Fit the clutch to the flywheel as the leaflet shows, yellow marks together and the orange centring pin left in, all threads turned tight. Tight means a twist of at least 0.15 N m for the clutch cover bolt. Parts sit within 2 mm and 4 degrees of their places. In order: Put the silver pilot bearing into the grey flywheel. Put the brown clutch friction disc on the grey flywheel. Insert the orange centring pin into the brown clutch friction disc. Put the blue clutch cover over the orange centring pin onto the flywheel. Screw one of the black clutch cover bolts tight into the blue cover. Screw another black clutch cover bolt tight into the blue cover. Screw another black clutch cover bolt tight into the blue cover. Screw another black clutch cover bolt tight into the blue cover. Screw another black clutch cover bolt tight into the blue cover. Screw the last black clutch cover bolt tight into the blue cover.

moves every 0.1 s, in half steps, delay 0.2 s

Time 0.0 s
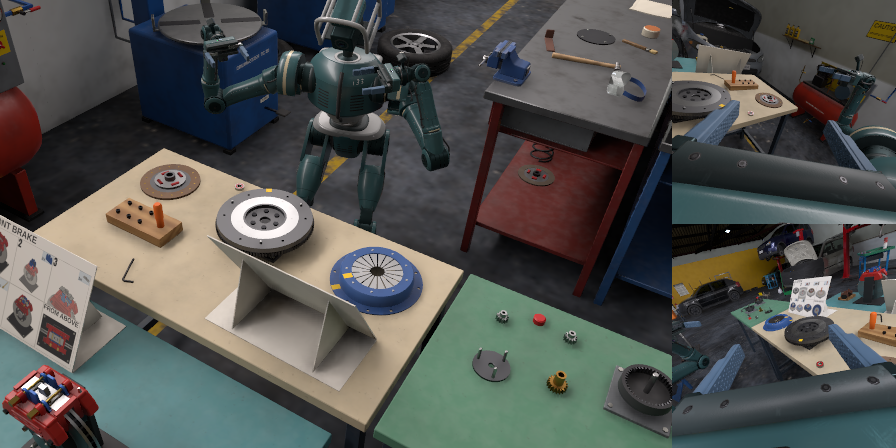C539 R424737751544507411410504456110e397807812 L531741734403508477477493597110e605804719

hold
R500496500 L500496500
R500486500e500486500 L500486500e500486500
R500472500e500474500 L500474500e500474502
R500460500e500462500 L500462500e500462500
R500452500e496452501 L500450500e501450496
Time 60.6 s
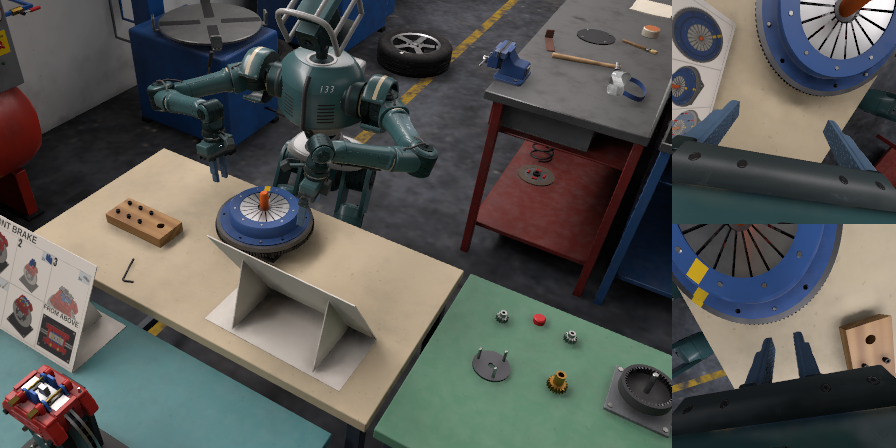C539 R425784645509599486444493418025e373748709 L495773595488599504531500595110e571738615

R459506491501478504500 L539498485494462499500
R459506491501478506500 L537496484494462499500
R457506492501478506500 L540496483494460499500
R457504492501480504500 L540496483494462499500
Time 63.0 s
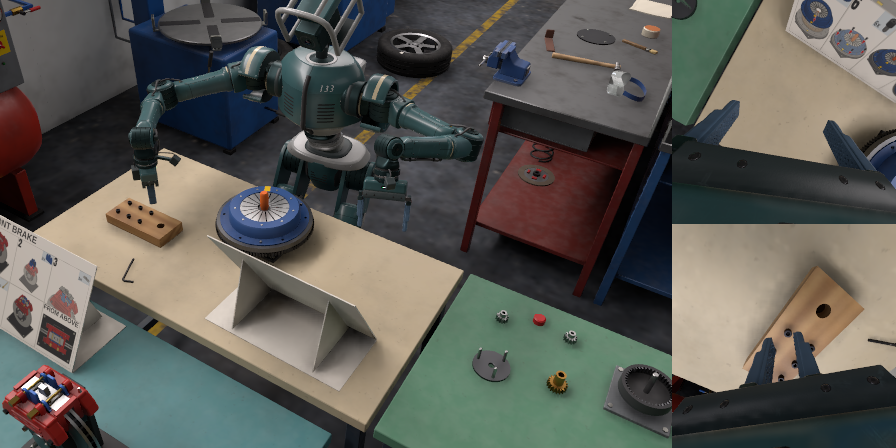C539 R375799635500600500533500406025e373749710 L545768575499592461402506518110e606737636

R500512500 L515498495497488506500
hold
hold
hold
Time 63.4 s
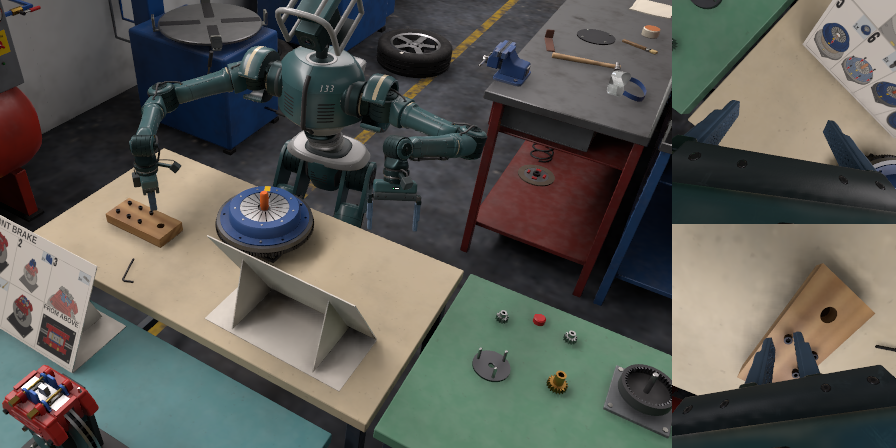C539 R375804634500600500534500406025e373751710 L551767573499591458400500501110e609738639

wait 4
R499512496
R495524491
R495528493
R496522497
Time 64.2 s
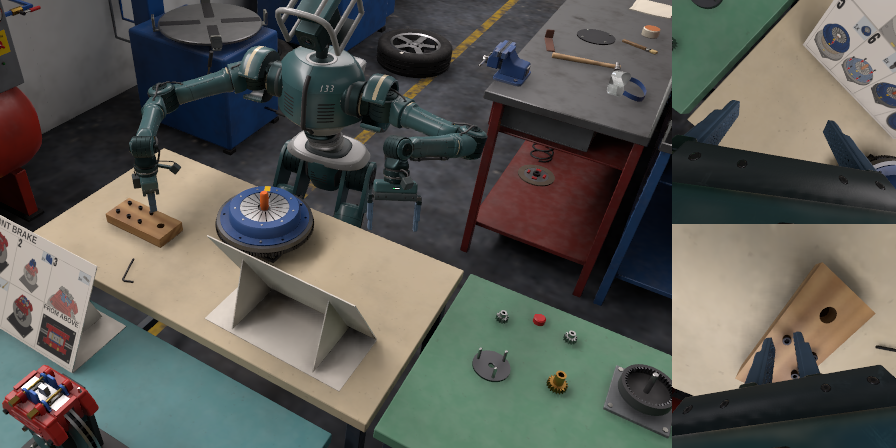C539 R375806634500600500534500406025e373751710 L551767573499591458400500501110e609738639

R500514500
R500504500500500502500
hold
hold
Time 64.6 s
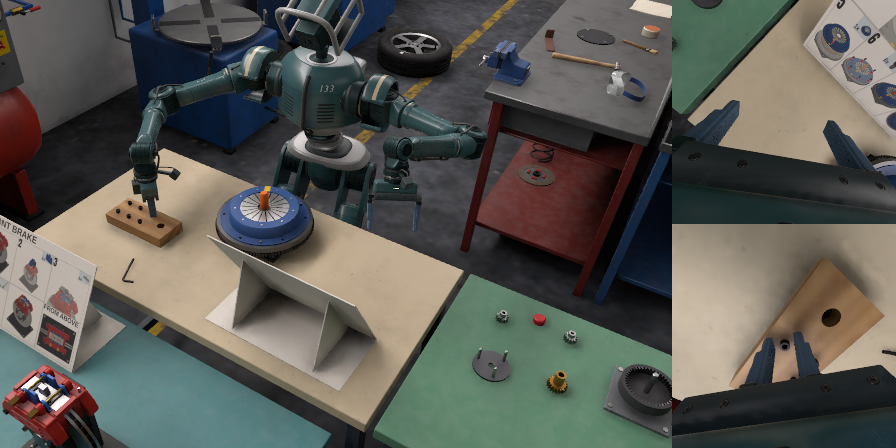C539 R374810633500600500534500406025e374753709 L551767573499591458400500501110e609738639

R500500500500500500475
hold
hold
hold
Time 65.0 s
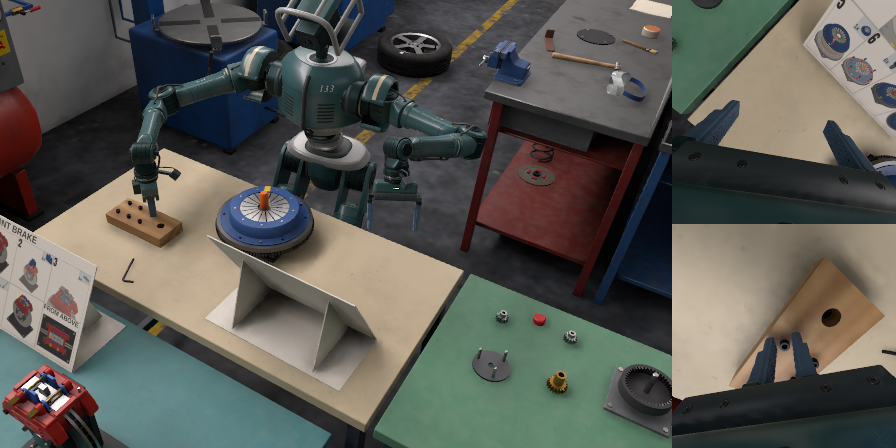C539 R374809633499600500534500406017e374753709 L551767573499591458400500501110e609738639

hold
hold
R500466500
R500432500
R500404500
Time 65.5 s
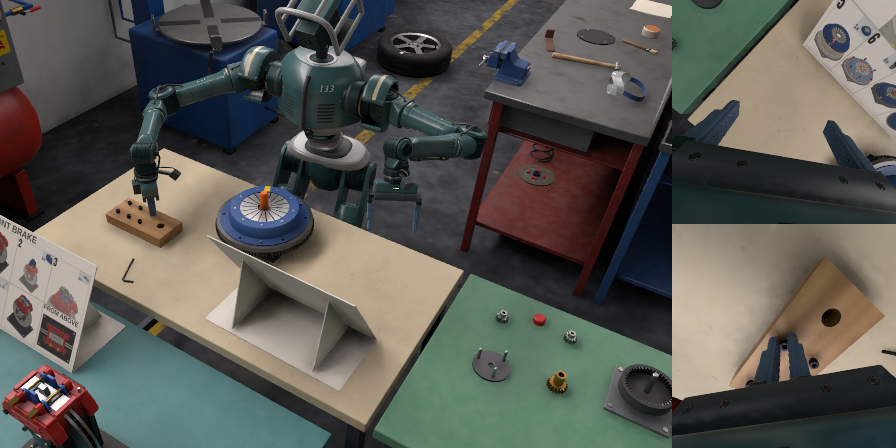C539 R374809633499600500534500406012e374753709 L551767573499591458400500501110e609738639

R506400501
R528408505500490500500
R557432512500478500500
R582462516500470500500
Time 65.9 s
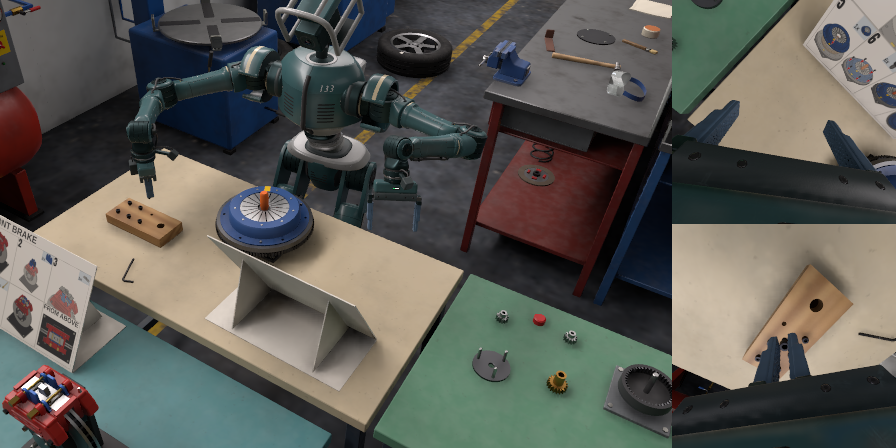C539 R375789633499600500534500406012e373746709 L551767573499591458400500501110e609738639

R596488521502466498500
R604500522502462498500e503500492
R606502521500462498500e504498489
R606502521500462498500
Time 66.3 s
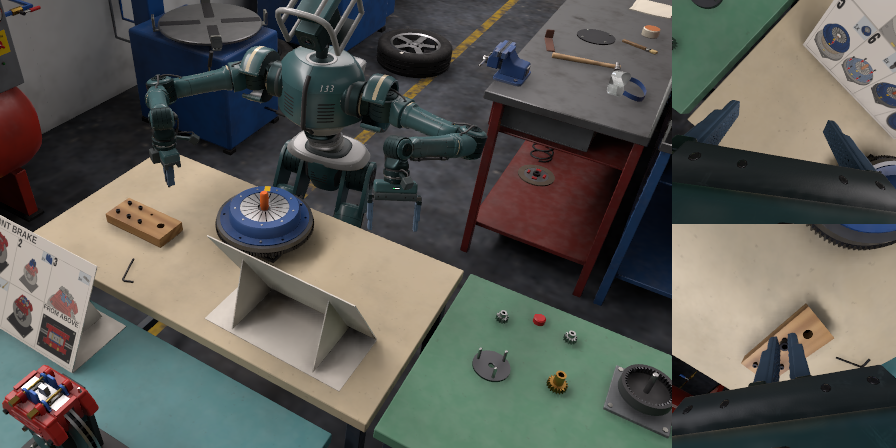C539 R393783637499600500554500416012e373744709 L551767573499591458400500501110e609738639

R604502522500462500500
R604500520500462500500
R602500522502462498500e517490462
R604500522502462498500e522480455 Le500496500
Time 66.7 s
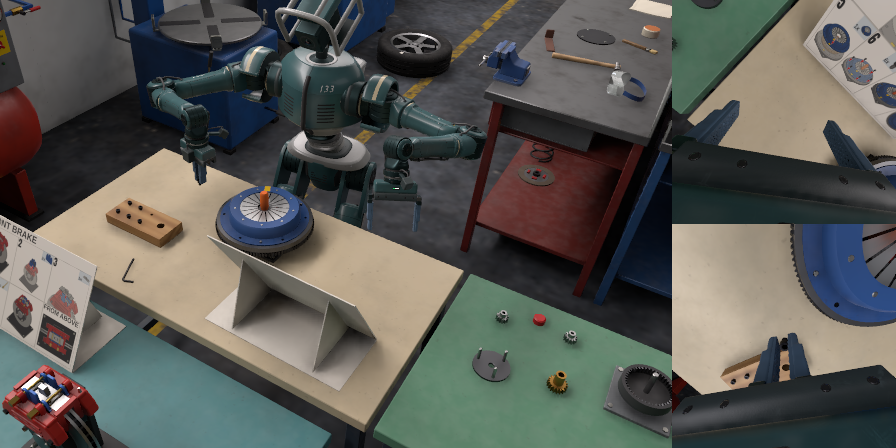C539 R415783642499600499576500434012e374744705 L551767572499591458400500501110e609738639

R604500520500462500500e527488450
R604500520500462498500e534496445 L500500500498498500500
R602500522500464498500
R604500522500462498500 L500500500500500500500
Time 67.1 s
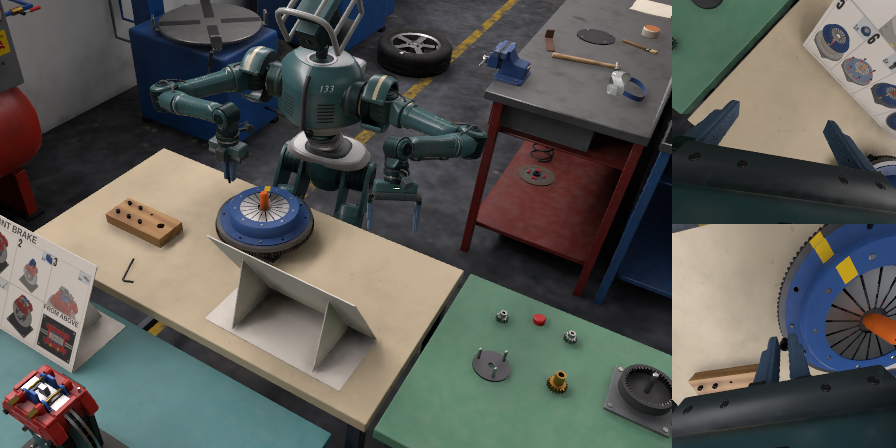C539 R437783646499600500591501458012e379742696 L551767573499591458400500501110e609738639

R604502522500462500500
R604500520500464500500e558482437
R600502519500464498500e563472440
R594514518500466498500e562482448
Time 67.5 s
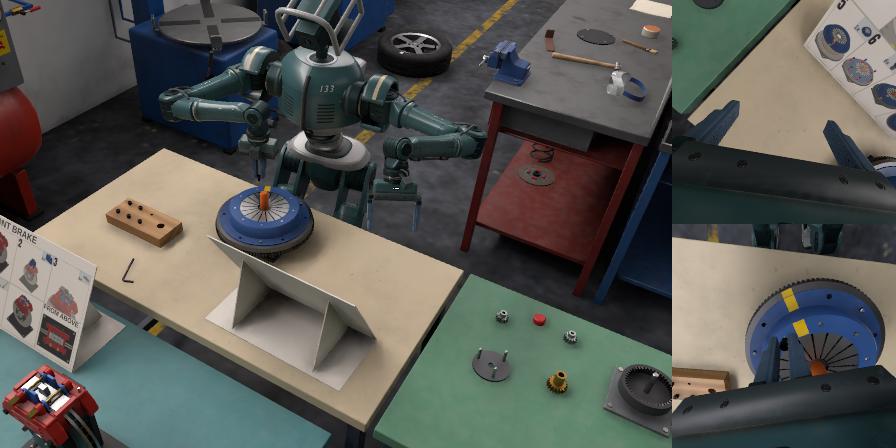C539 R459783651499600500599501484012e389742683 L551768573500590457400500500110e609738639

R582528516500470498500e558504457
R549536511500482500500e537518474
R520538503500492500500 Le498496500
R502524500
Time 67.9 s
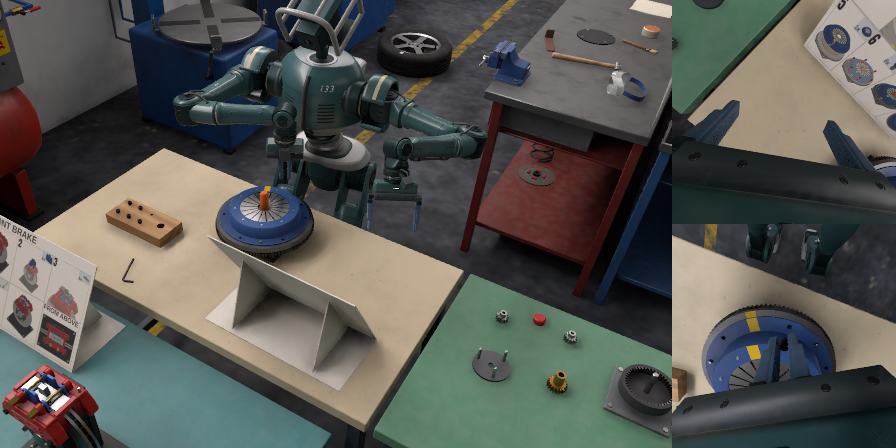C539 R477787655500600500600500507012e402738671 L551767573500590457400500500110e609738639

hold
hold
hold
R499502496
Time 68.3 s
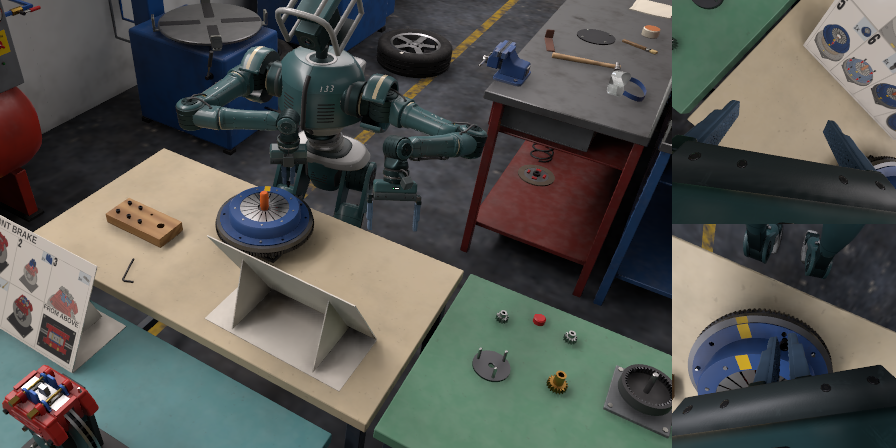C539 R478791655500600500600500509012e404741670 L551767573500590457400500500110e609737639

R497506491
R497514493
R498522498500498498500
R498526498
R498526498500500500500
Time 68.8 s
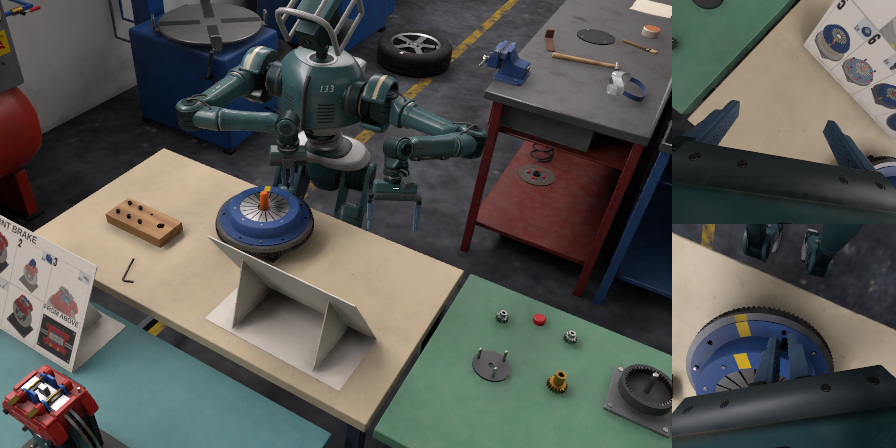C539 R478792654500600500600500509012e404742670 L551767573500590457400500500110e609737639

R498522498
R500518500
R500514500
R500512500500504500500
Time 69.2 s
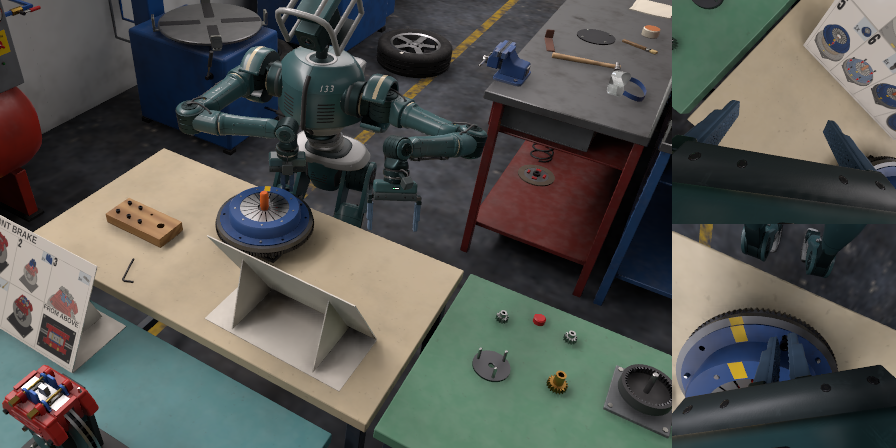C539 R477798653500600500600500509012e403745671 L551767573500590457400500500110e609737639

R500506500500520500500
R502502500500540500500
R502502498500552500500
R502502498500556500500
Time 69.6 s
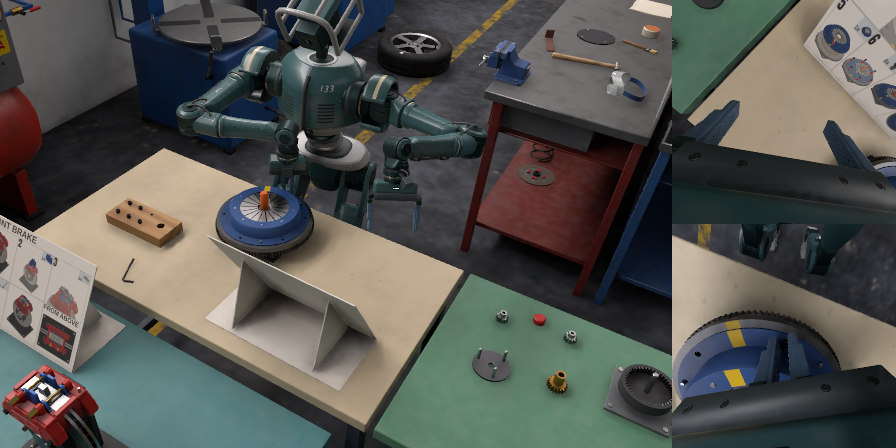C539 R477800653500600500600500504012e403746671 L551767573500590457400500500110e609737639

R502502498500558500500
R502502498500556500500
R502502498500536500500
hold
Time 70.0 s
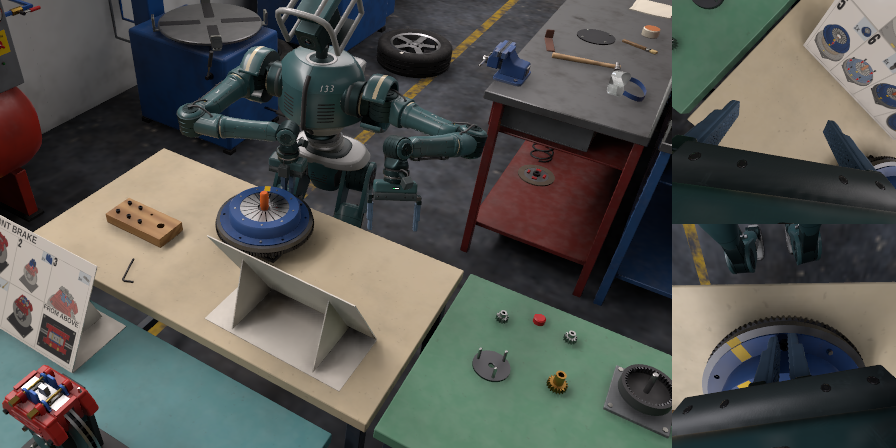C539 R478800653500600500594500465012e404747671 L551767573500590457400500500110e609737639

hold
R496500510500500500510
R489500514500500500503
R482500499
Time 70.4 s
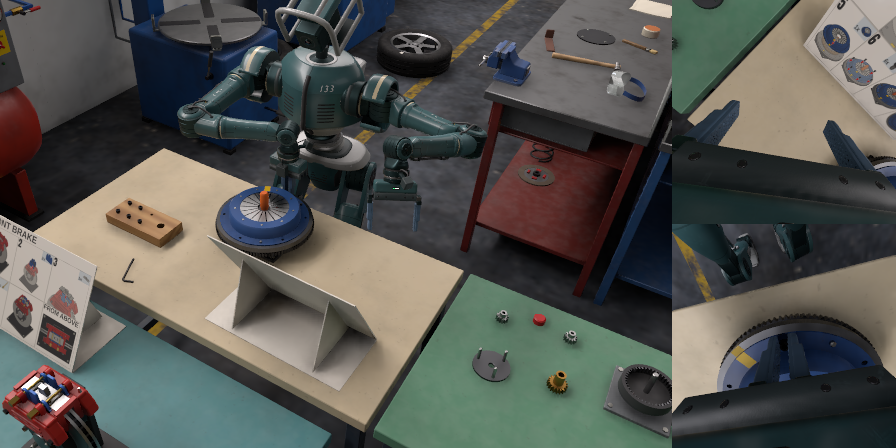C539 R478800653500600500587500451012e404747671 L551767573500590457400500500110e609737639

R480500476
R489500470502502502500
R512502478
R524502500
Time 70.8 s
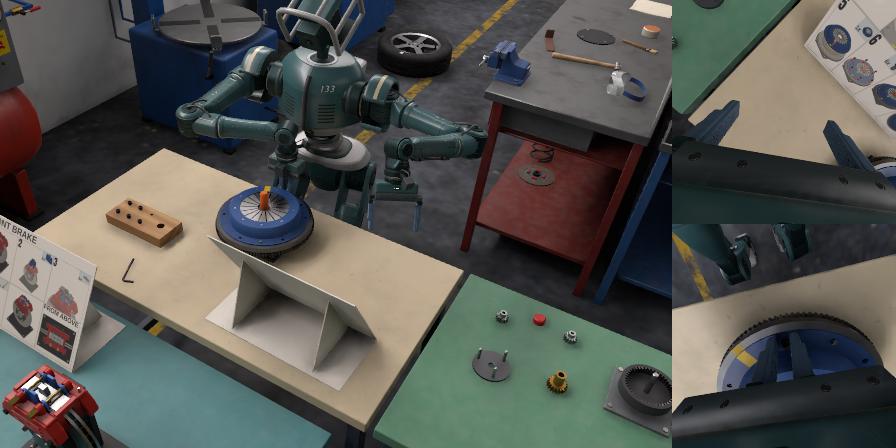C539 R477800652501600499587499451016e402748672 L551768573499590457400500500110e609737639

R525500519
R513500529
R490500523
R474500496
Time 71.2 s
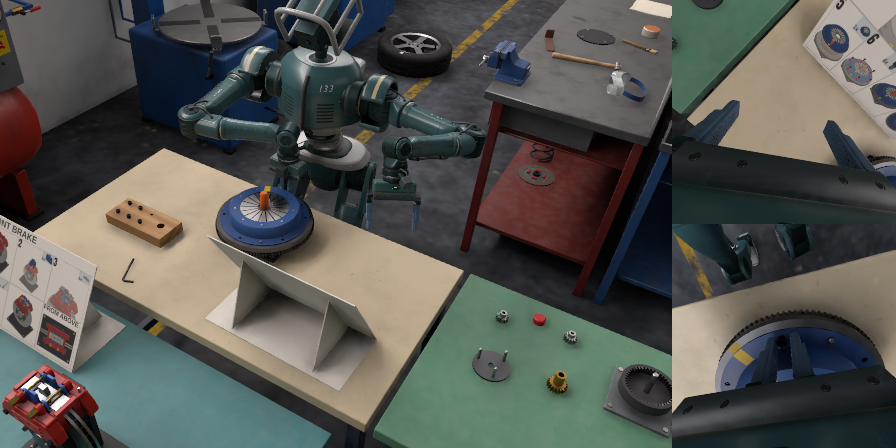C539 R478800652499600500587501450017e405747670 L550767572500590457400500500110e609737639

R472500473
R487502467
R512502478
R524502500
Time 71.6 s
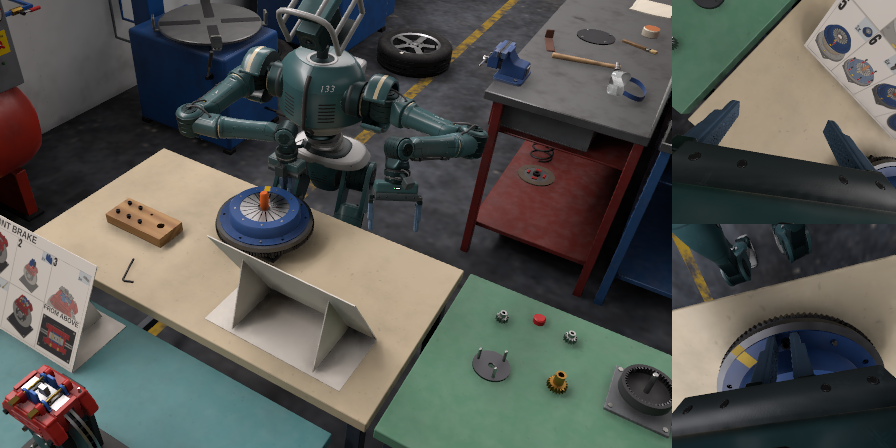C539 R477800652501600500587499451016e402748672 L551768573500590457400500500110e609737639

R525500519
R511500528
R490500521
R474500496
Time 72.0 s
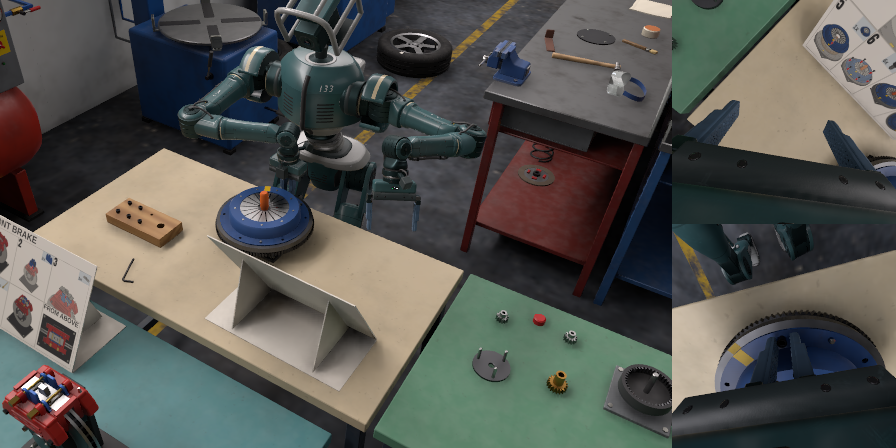C539 R478800653499600500587501450017e405747670 L550767572500590457400500500110e609737639

R472500475
R489500468
R512502478
R524502500
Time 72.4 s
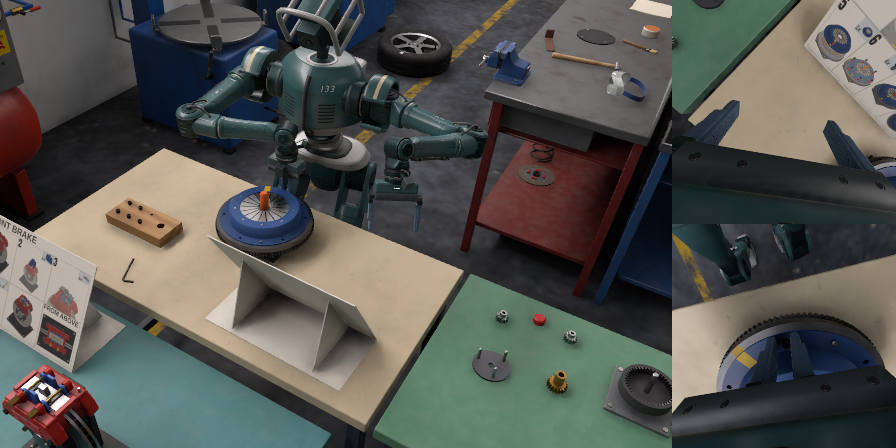C539 R477800652501600499587498451017e402748672 L551768572500590457400500500110e609737639

R525500519
R511500528
R492500523
R474500498
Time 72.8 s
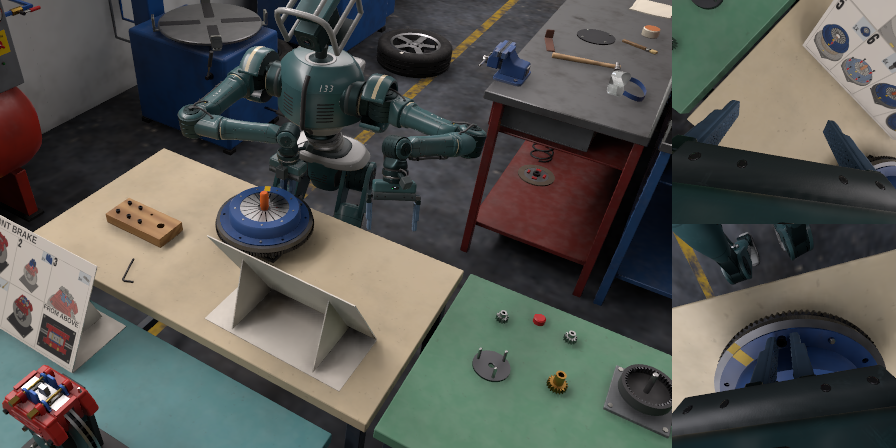C539 R478801652499600500587501450017e405748670 L550767572500590457400500500110e609737639

R472500475
R487500467
R512502478
R524502500
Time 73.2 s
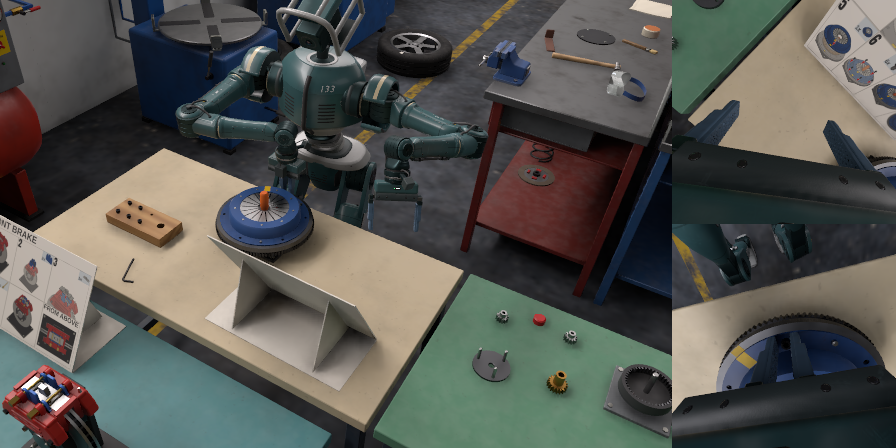C539 R477800652502600499587498451017e402748672 L551768572500590457400500500110e609737639

R526502517
R515500519
R497500506
R492500497
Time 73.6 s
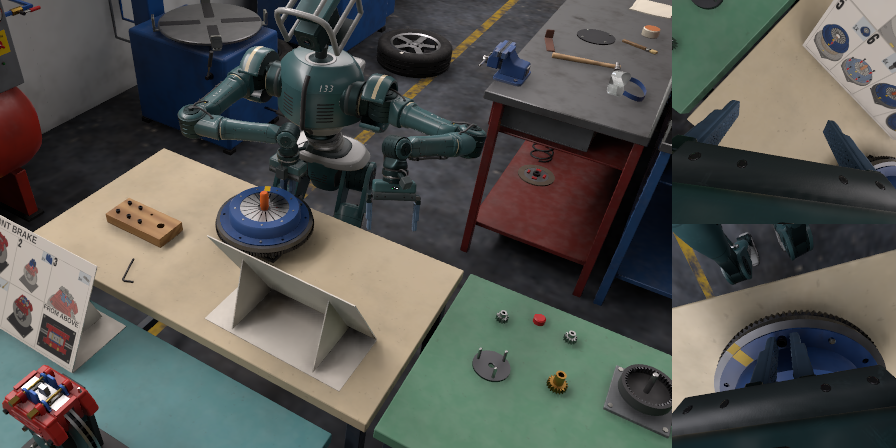C539 R478801652499600500587501450017e405748670 L550767572500590457400500500110e609737639

hold
hold
hold
R496500511
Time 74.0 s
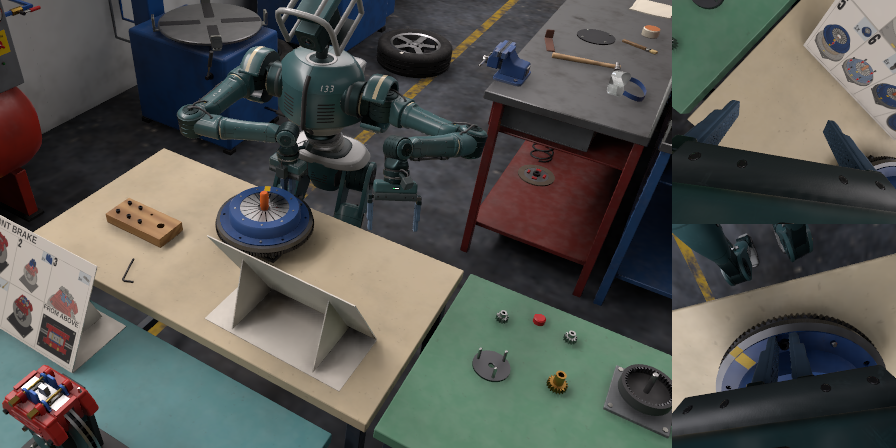C539 R478801653500600500587500450015e404748671 L551767573500590457400500500110e609737639

R491500517
R484500501
R477500480
R489500470
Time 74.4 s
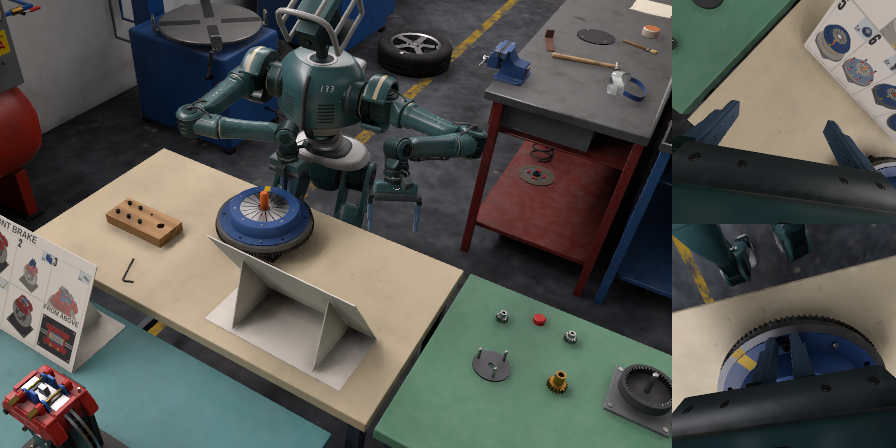C539 R478801654501600499587498450017e403748671 L551768572500591458400500500110e609737639

R510502477
R527502499
R525502519
R513502531
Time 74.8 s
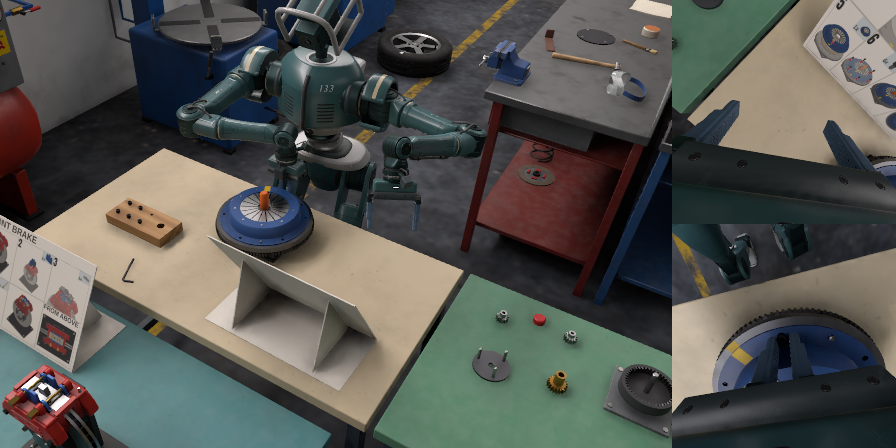C539 R477801651500600500587500450017e404748671 L550767573500590457400500500110e609737639

R492500523
R474500496
R472500473
R488500465
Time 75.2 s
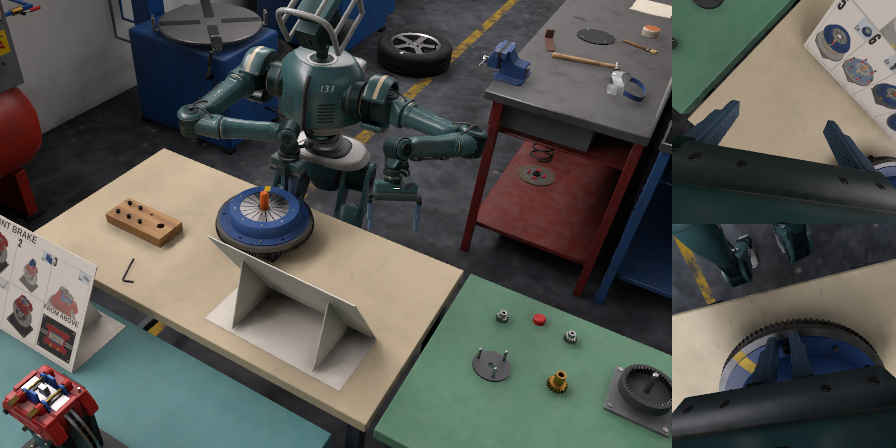C539 R478801655501600500587499451017e404748671 L551768573500590457400500500110e609737639

R512502478
R525502498
R525500519
R511500528
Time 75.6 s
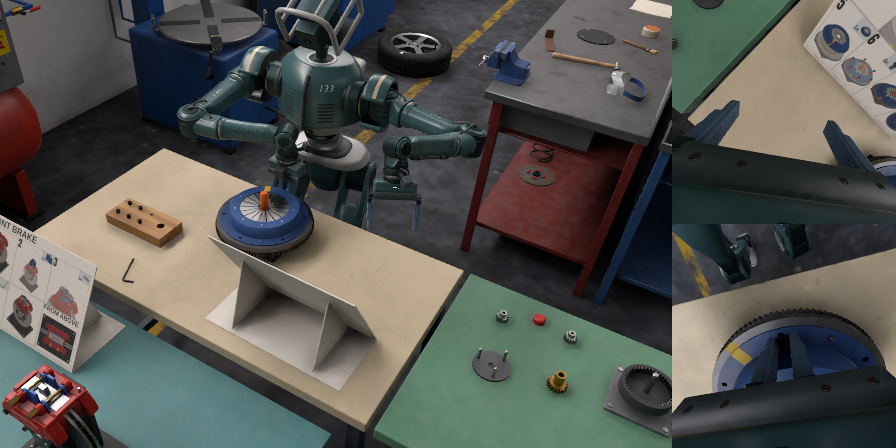C539 R477801651500600501587501450017e404748671 L550767573500590457400500500110e609737639

R492500523
R474500496
R472502473
R488502465
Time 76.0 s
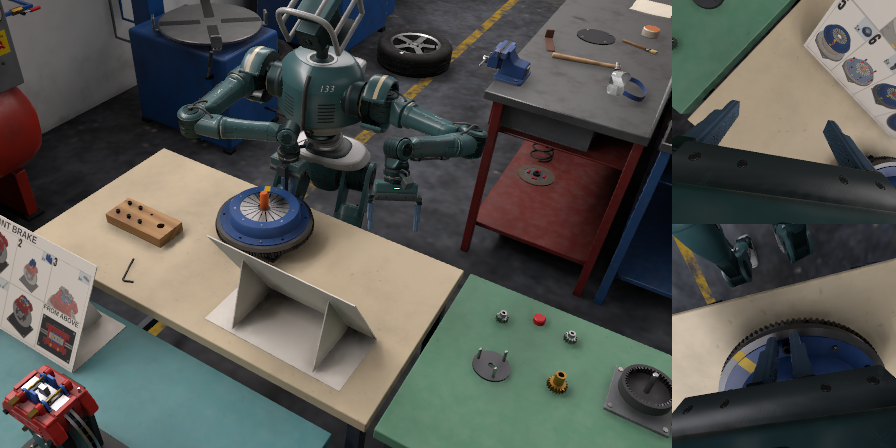C539 R478801655501600499587499451017e404748671 L551768573500590457400500500110e609737639

R512502478
R525500498
R525500519
R513500529
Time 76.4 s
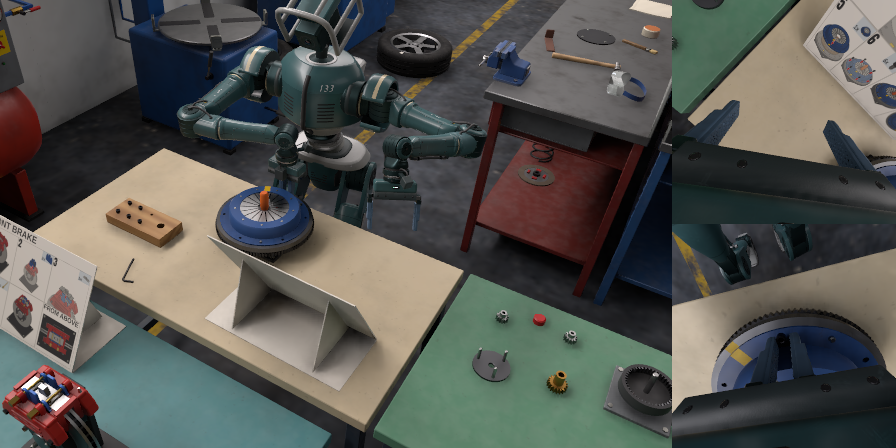C539 R477801651500600501587501450017e404748671 L550767573500590457400500500110e609737639

R492500523
R474500496
R472502473
R487502467
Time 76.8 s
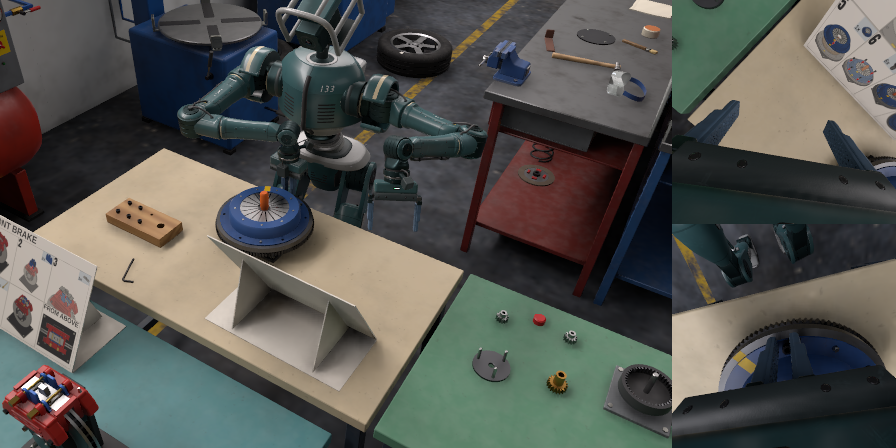C539 R478801655501600500587499451017e404748671 L551768573500590457400500500110e609737639

R512502478
R525500498
R525500519
R513500531
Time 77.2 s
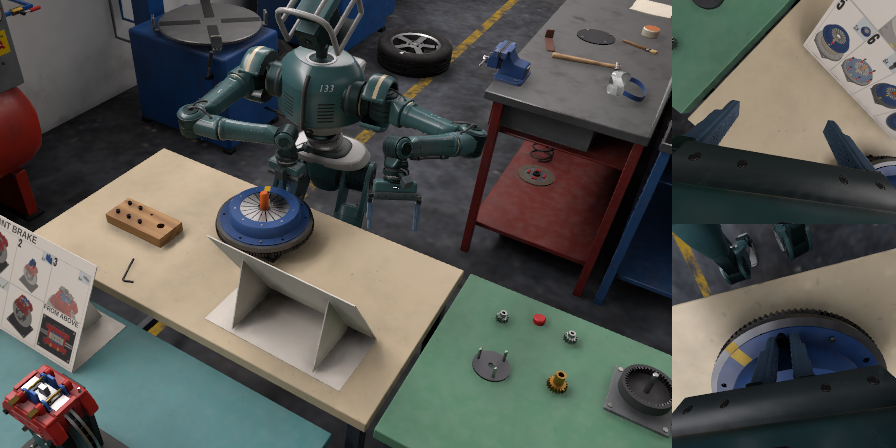C539 R477801651500600501587501450017e404748671 L550767573500590457400500500110e609737639

R492500523
R474500496
R472502473
R488502465
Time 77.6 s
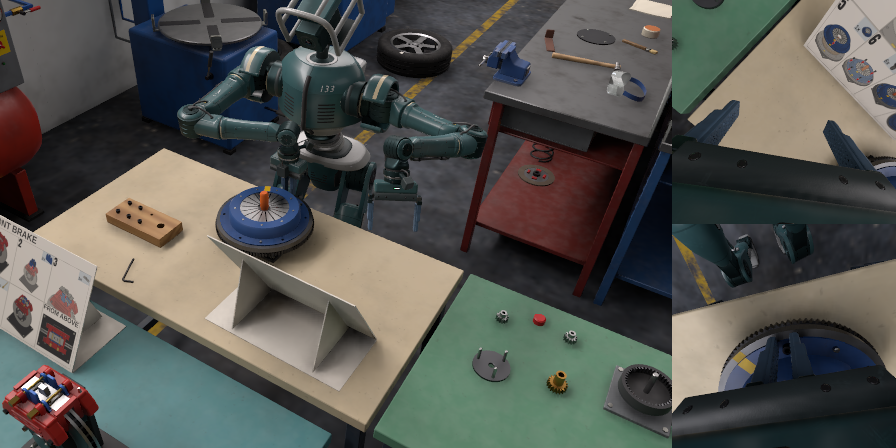C539 R478801655501600500587499451017e404748671 L551768573500590457400500500110e609737639

R512502478
R525500498
R525500519
R513500531
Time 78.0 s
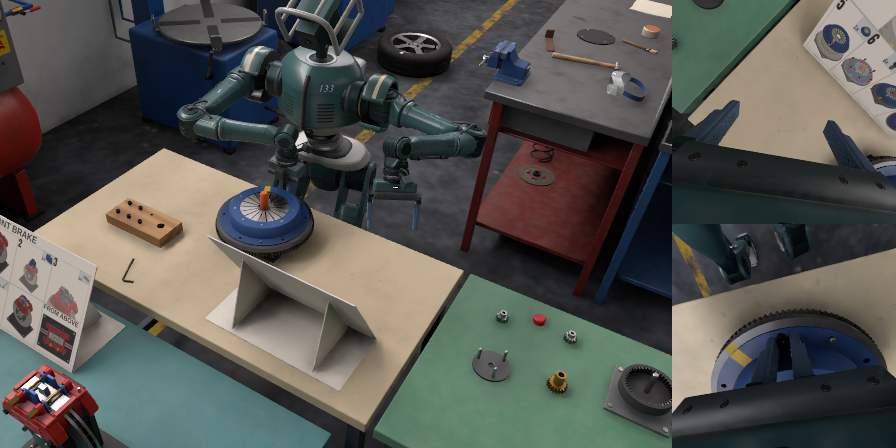C539 R477801651500600500587501450017e404748671 L550767573500590457400500500110e609737639

R493500527
R476500498
R472500473
R487500467
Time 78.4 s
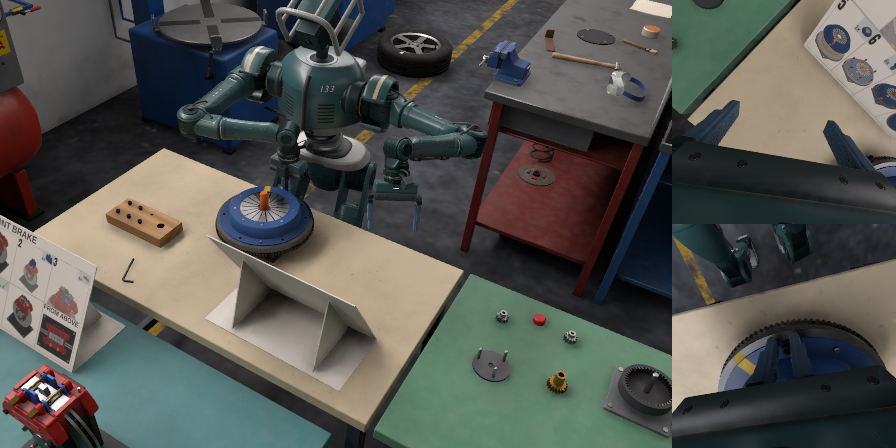C539 R478802655501600499587499451017e404748671 L551768573500590457400500500110e609737639

R509500473
R526500501
R526500517498498500500
R515498517498482498500
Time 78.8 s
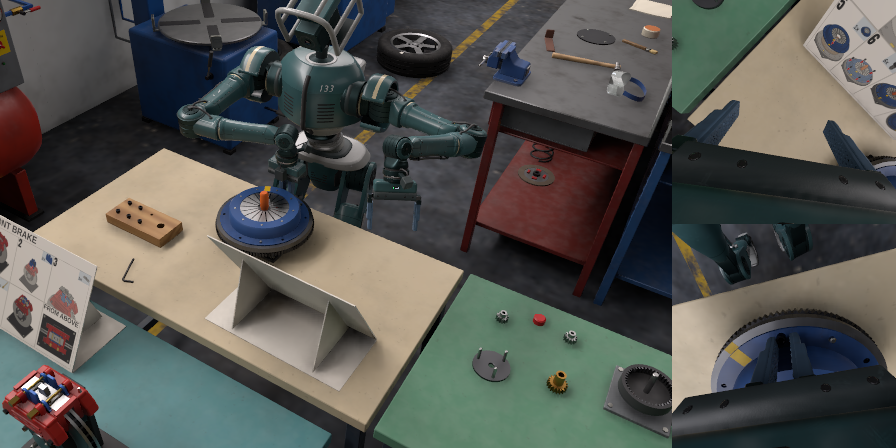C539 R477801651500600500587501450017e404748671 L550767573500590457400500500110e609737639

R497496506499462496500
R492494497500444498500
R494494497500434500500
R498498500500446500500
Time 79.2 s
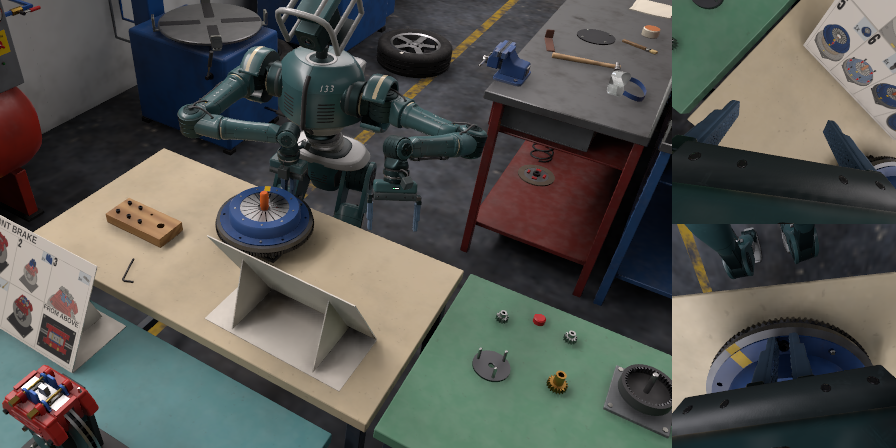C539 R478801653500600500594500467015e404748670 L551767573500590457400500500110e609737639

R498500502500464498500
R498500500500480500500
hold
R500500498
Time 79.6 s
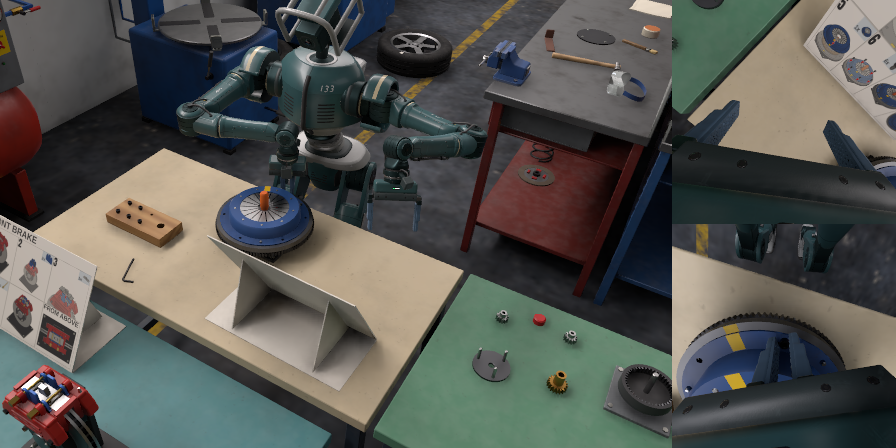C539 R478801653500600500600500501015e404746671 L551767573500590457400500500110e609737639

hold
R500500498500502500485
hold
hold
hold
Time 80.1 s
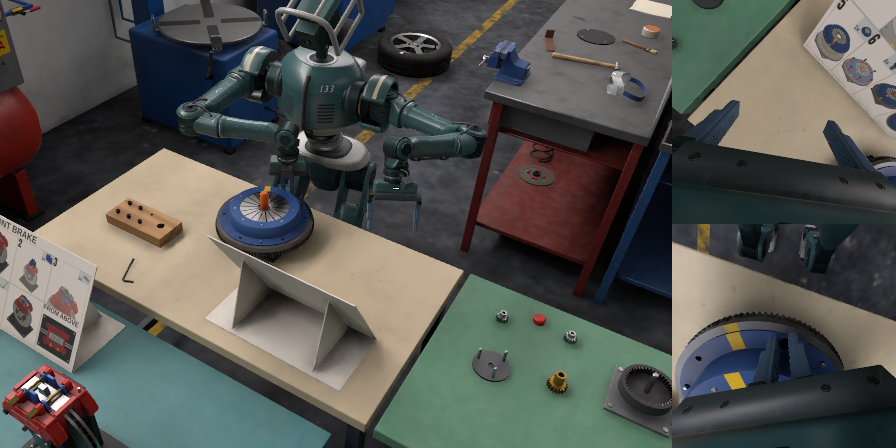C539 R478801653500600500600500502012e404746671 L551767573500590457400500500110e609737639

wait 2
R500500498500516500500
R500500498500532500500
R500500498500540500500
R502500500498540498500
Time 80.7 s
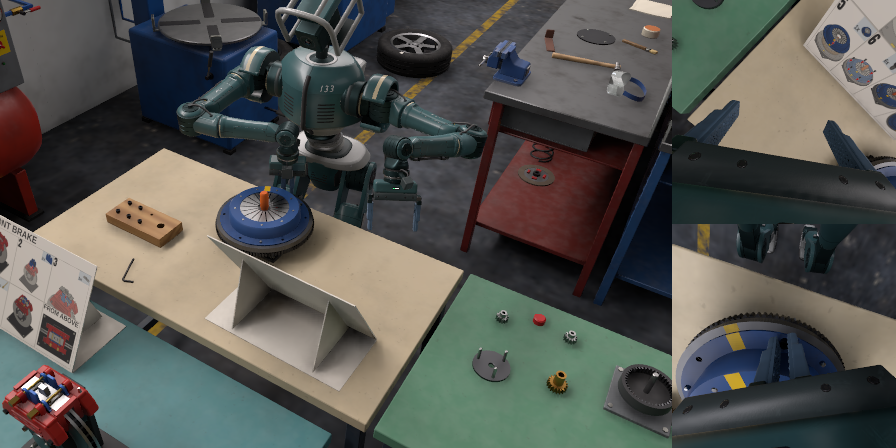C539 R478801653500600500600500498011e404746671 L551767573500590457400500500110e609737639

R502500500498540498500
R502500500500540500500
R502500500502542500500
R502500500500540500500
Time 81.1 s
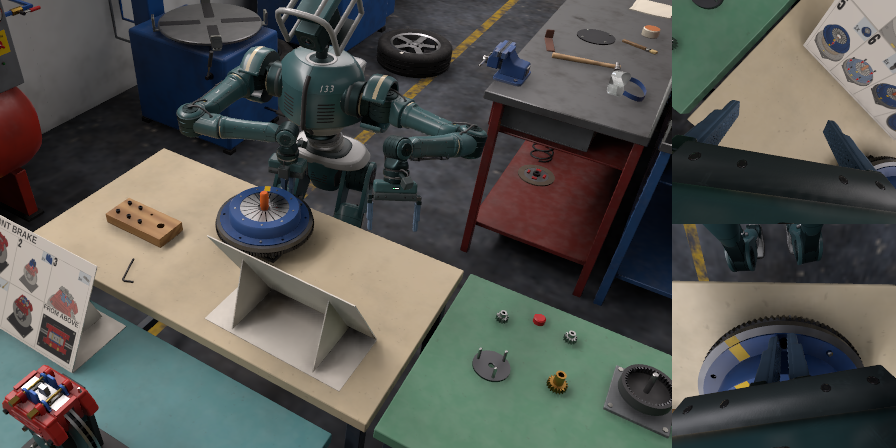C539 R478801653500600499595499470011e404747671 L550767573500590457400500500110e609737639

R500500500500492500500
hold
hold
hold
